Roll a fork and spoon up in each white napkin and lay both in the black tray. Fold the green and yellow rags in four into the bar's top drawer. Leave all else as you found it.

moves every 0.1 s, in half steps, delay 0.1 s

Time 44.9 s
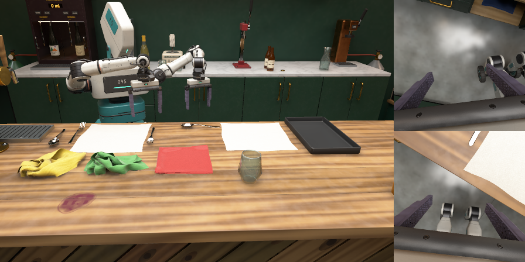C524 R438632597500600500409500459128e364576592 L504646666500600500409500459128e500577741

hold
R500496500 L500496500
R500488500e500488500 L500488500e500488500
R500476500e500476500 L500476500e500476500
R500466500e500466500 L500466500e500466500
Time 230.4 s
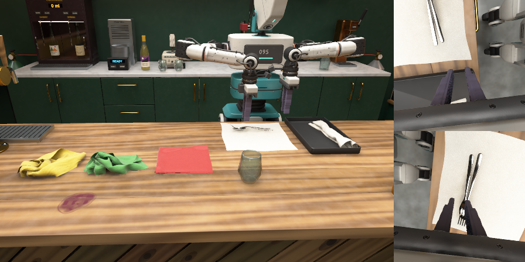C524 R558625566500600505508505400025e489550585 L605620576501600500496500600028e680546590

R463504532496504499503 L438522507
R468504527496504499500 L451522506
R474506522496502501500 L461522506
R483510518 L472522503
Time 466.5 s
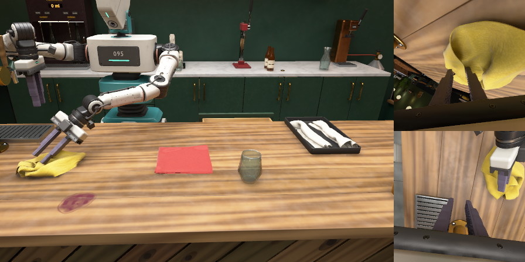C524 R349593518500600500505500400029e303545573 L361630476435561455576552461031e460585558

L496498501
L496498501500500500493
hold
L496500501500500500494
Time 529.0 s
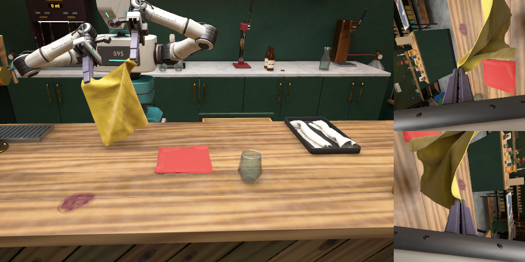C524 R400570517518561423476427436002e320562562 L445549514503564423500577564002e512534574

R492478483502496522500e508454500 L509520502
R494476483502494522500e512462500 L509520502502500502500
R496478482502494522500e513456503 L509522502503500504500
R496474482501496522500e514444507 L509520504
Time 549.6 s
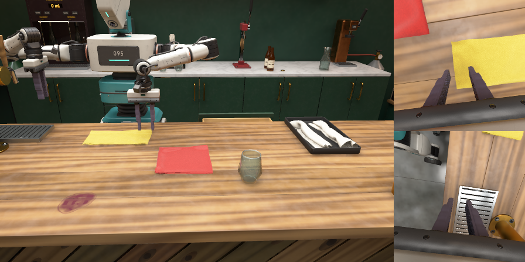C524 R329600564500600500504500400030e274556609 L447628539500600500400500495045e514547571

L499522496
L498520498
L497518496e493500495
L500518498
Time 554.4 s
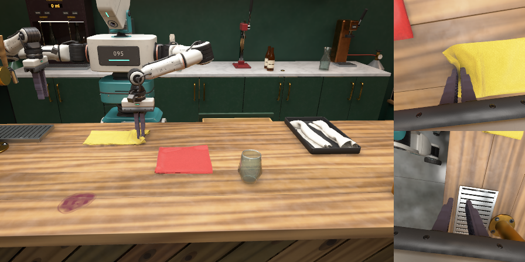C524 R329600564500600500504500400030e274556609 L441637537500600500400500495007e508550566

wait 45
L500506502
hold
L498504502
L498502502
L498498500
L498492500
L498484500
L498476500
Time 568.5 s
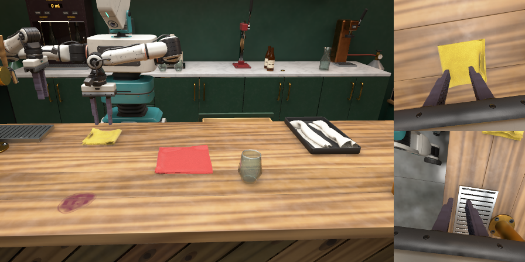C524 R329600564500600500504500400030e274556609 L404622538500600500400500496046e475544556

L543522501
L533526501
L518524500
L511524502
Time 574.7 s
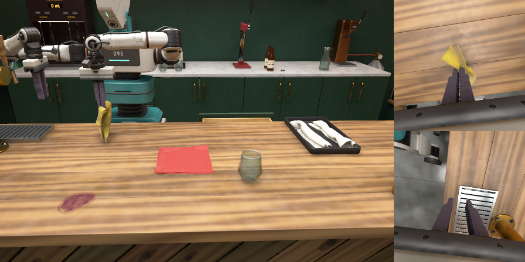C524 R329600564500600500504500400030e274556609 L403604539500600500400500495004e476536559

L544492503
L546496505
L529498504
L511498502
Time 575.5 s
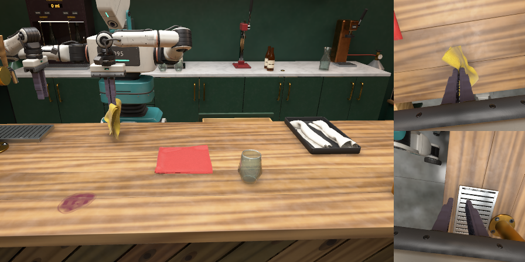C524 R329600564500600500504500400030e274556609 L413601540500600500400500495004e486536561

hold
hold
hold
hold
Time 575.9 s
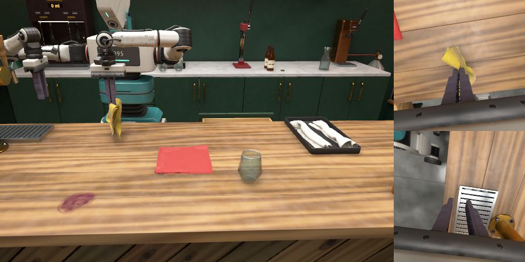C524 R329600564500600500504500400030e274556609 L413602540500600500400500495004e486536561

hold
hold
hold
hold
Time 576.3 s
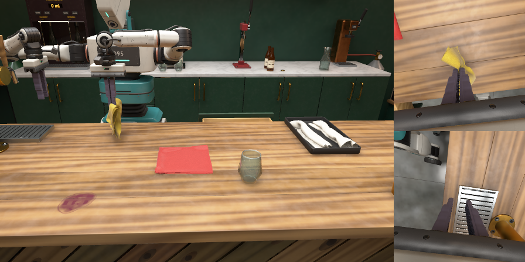C524 R329600564500600500504500400030e274556609 L413602540500600500400500495004e486536561

hold
hold
hold
hold
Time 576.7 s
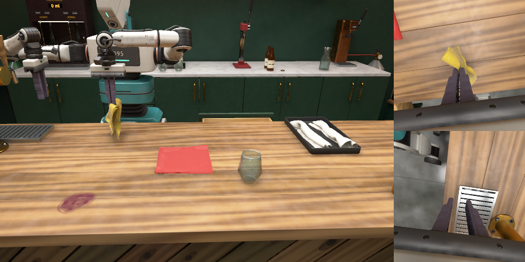C524 R329600564500600500504500400030e274556609 L413602540500600500400500495004e486536561

hold
hold
hold
hold
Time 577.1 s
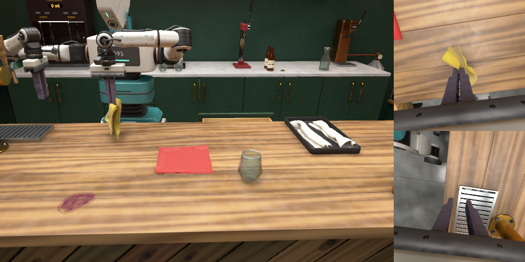C524 R329600564500600500504500400030e274556609 L413602540500600500400500495004e486536561

hold
hold
hold
hold
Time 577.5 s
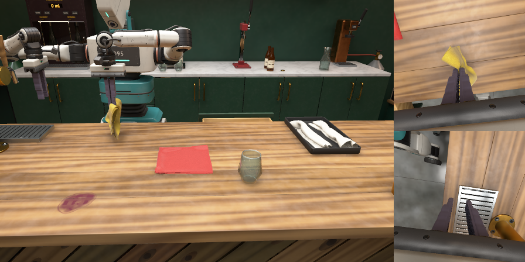C524 R329600564500600500504500400030e274556609 L413602540500600500400500495004e486536561

hold
hold
hold
hold
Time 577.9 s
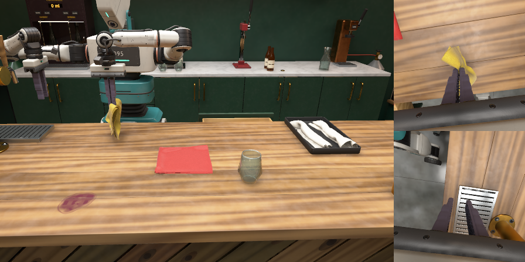C524 R329600564500600500504500400030e274556609 L413602540500600500400500495004e486536561

hold
hold
hold
hold
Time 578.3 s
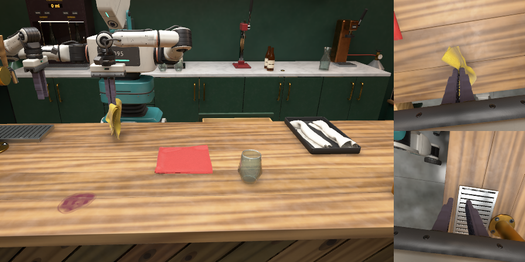C524 R329600564500600500504500400030e274556609 L413602540500600500400500495004e486536561

hold
L529498502e526494509
L558496502e555494519
L571496506
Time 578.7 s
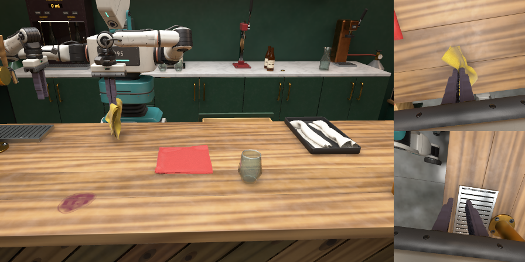C524 R329600564500600500504500400030e274556609 L416601540500600500400500495004e488535561

L573496507
L571496506
L571498508500500500500
L571498510
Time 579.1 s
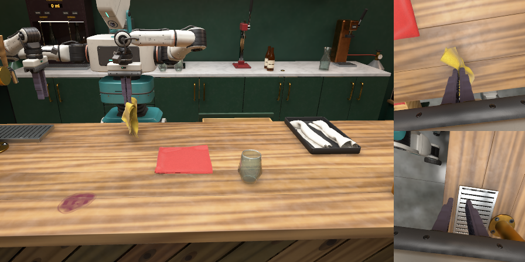C524 R329600564500600500504500400030e274556609 L431600541499600500400499495004e503536567

L573498509e559506539
L573498509e557508541
L573498509e556512544
L576498511500500502500e557516550
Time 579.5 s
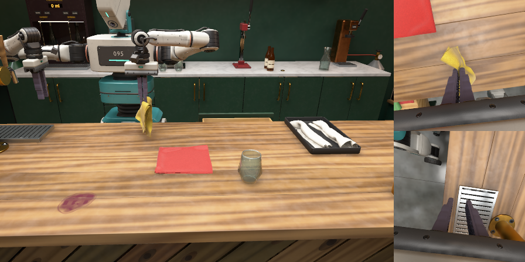C524 R329600564500600500504500400030e274556609 L448600543498600500400498495004e516539576

L578500513
L579500516500500502500
L580500520
L582500520500500502500
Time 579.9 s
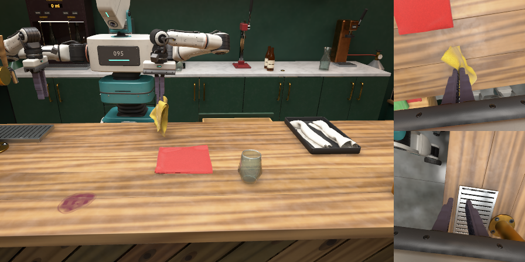C524 R329600564500600500504500400030e274556609 L465600546496600499400496495004e529543588

L582500522
L581500524500500502500
L581500526
L579500527500502502500
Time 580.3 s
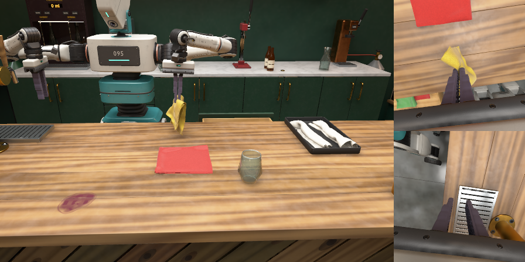C524 R329600564500600500504500400030e274556609 L483600551494600499400494495004e539550603

L577500527
L577500529501500504500
L576500533501498506500
L575500538501500506500
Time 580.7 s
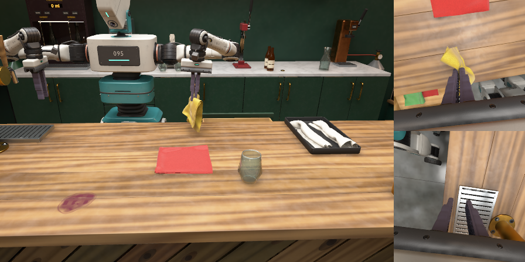C524 R329600564500600500504500400030e274556609 L501600557492600499400492496004e544557618

L576500540501500506500
L574500542499500506500e500532559
L572500544499500506500e497534556
L569502547501500506500
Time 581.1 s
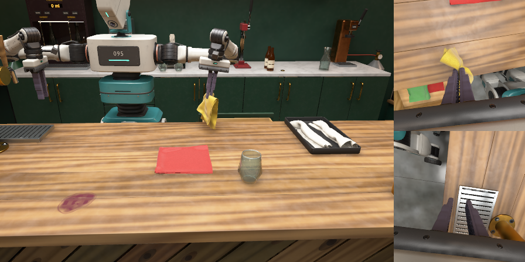C524 R329600564500600500504500400030e274556609 L517600566486599499401486496004e545564633

L567502548501500506500
L563502548501500504500e494506548
L559500549501500504500e492492551
L557500550499500506500e490486551
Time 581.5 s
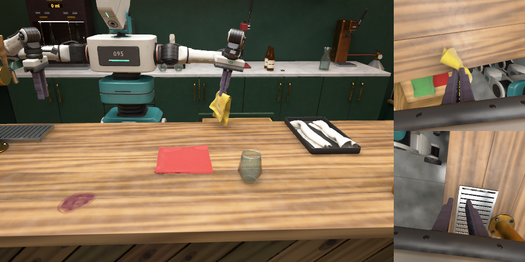C524 R329600564500600500504500400030e274557609 L532600577481598499402481496004e544568644

L556502552499500506500e489486547
L554504554501500506500e487488548
R500500500 L552502557501500506500e488482541
L549502557499500506500e486482542
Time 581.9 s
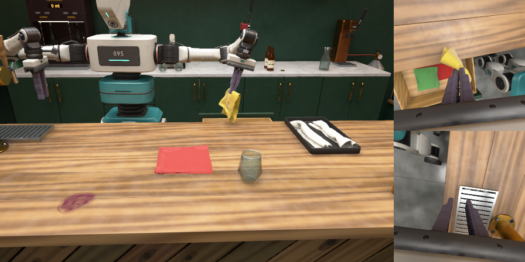C524 R329600564500600500504500400030e274556609 L545601589476597499403476496004e541565655

L542504557499500506500e487482537
L531506553501500506500e484478534
L520506549501500506500e484474532
L511514545501500504500e483476534
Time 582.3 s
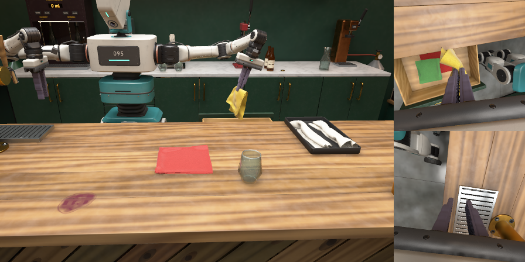C524 R329600564500600500504500400030e274556609 L554602601471596498405471496003e538561664

L507522544499500504500e481476535
L505534542e479472535
L502542538500500502500e478468531
L500546531500500502500e482472522
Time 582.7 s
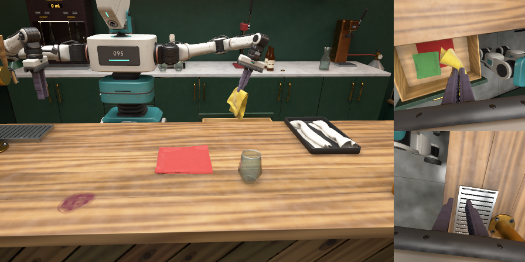C524 R329600564500600500504500400030e274556609 L556607611468595498405468496003e534555672

L499550523501500504500e489490515
L493552514
L485556505
L472558502498500500500
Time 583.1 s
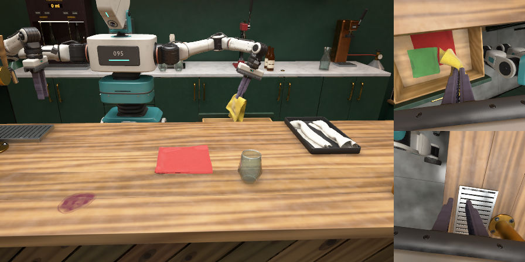C524 R329600564500600500504500400030e274556609 L556618616466594499406466496003e531552675

L464560501498500502500
L459558500
L459556498
L463548499500500502500
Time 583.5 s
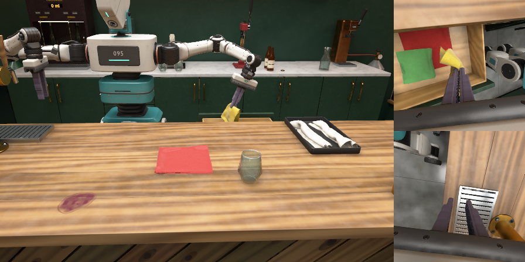C524 R329600564500600500504500400030e274556609 L548631617465594498407465496003e529555678

L465542499
L467540499
L467538499498500502500e497514505
L467534499e497514505
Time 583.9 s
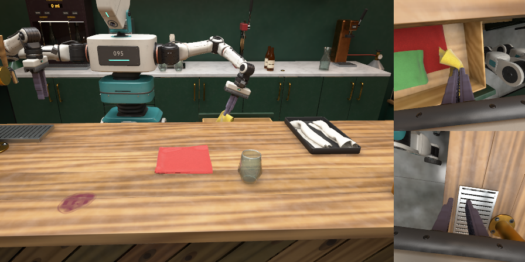C524 R329600564500600500504500400030e274556609 L540641616464593499407464496003e529556679

L471528498e497508505
L482516500
hold
L500500500
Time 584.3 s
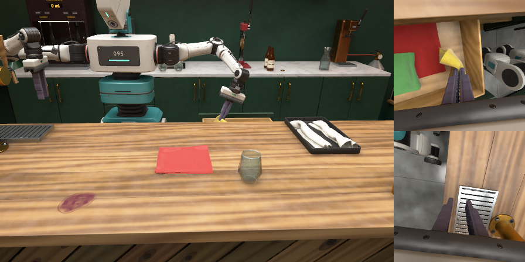C524 R329600564500600500504500400030e274556609 L534647616463593498407463496003e528558680

L502500500500500502500
hold
hold
hold
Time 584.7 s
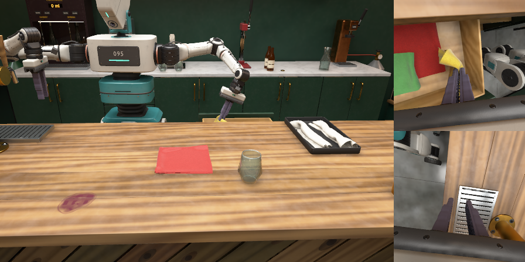C524 R329600564500600500504500400030e274556609 L534647616463593498407462496003e528558680

hold
hold
hold
hold
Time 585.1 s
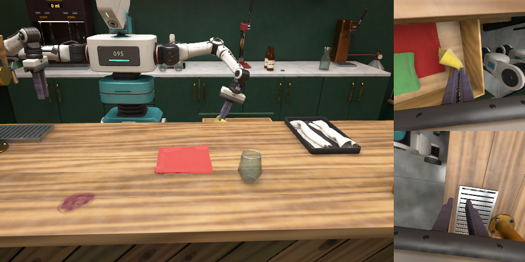C524 R329600564500600500504500400030e274556609 L534647616463593498407462496003e528558680

hold
hold
hold
hold
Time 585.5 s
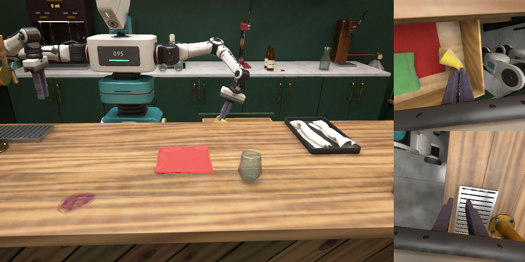C524 R329600564500600500504500400030e274556609 L534647616463593498407462496003e528558680

hold
L482504500498506500500
L465508501494514499500
L463508499494518499500
L467508499494516501500
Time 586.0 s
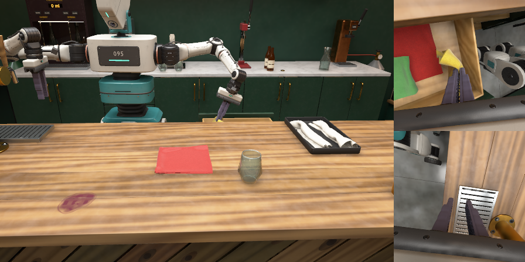C524 R329600564500600500504500400030e274556609 L530649616463593498407463503003e527558681

L471510498494512501500
L473512499496510501500
L478512501496510501500
L484514499496508501500
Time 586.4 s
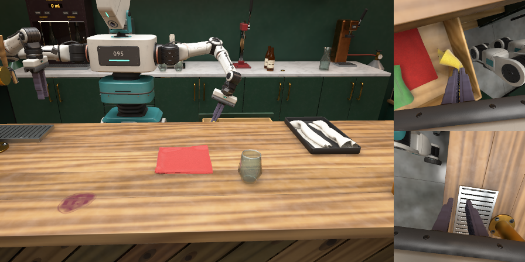C524 R329600564500600500504500400030e274556609 L523651616462593499408463513003e527558682

L500520500e500512502
L514526499
L523526501500498500500
L527524501502496500500
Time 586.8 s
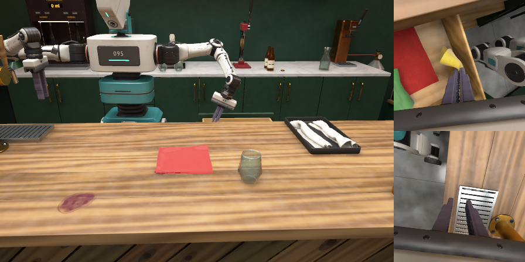C524 R329600564500600500504500400030e274556609 L524656616462592498409463516003e527560681

L529524502502494502500
L529524502503494504500
L529524500502494502500
L527524501502494502500
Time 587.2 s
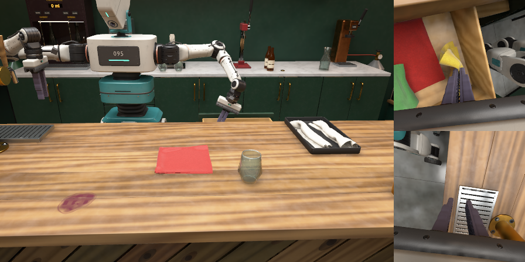C524 R329600564500600500504500400030e274556609 L530661616460592498409461511003e530562678

L525522503502496502500
L525522501502496502500
L522522499503494504500
L520520500503494504500
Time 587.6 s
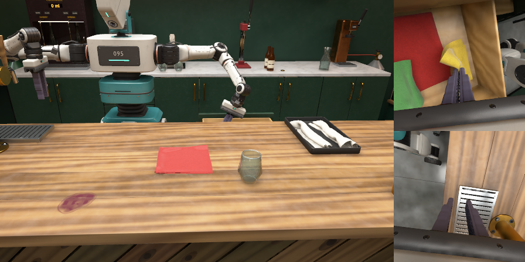C524 R329600564500600500504500400030e274556609 L536666616459591498409459507003e533565674

L513512502
hold
hold
hold
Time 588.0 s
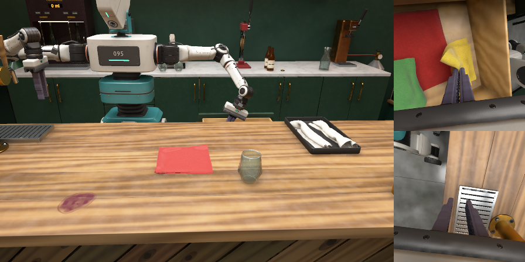C524 R329600564500600500504500400030e274556609 L538669616458591498409458505003e534566671

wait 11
L500496500
L489484498e492502512
L479474498e488492521
L475472499e489486518
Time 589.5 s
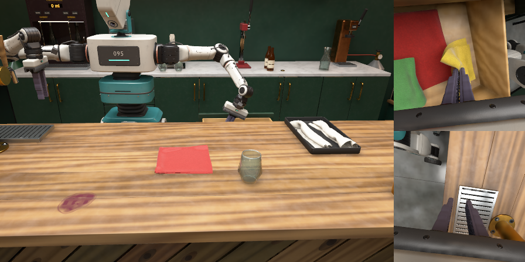C524 R329600564500600500504500400030e274556609 L537667616458591498409458505003e533566673

L475472499
L475476497
L475482497
L479484496
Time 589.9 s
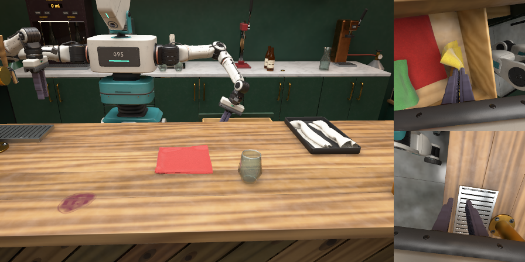C524 R329600564500600500504500400030e274557608 L532661616458591498409458504003e531563676

L485490499
L494504499498500502500
L500516500499500504500
L502524500
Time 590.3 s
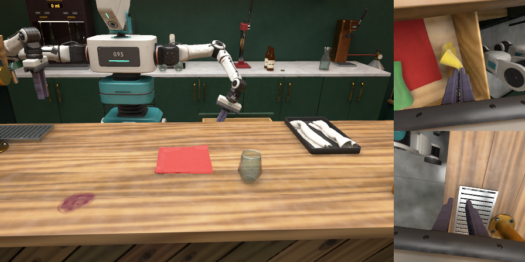C524 R329600564500600500504500400030e274557608 L528659616458591498409458505003e530562677

L504528499500500502500
L508528500500500502500
L513526502501498504500
L516526501501498504500
